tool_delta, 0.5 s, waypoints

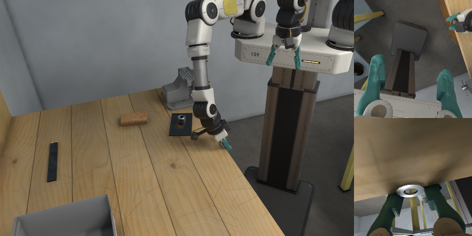R 135 744 920, 40 91 12, -28 0 96, 23. L 301 413 888, 0 100 0, -88 0 48, 72. Camera 742, -4 55 83, 100 6 0

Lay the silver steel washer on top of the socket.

R478505451500500500496 L500499500
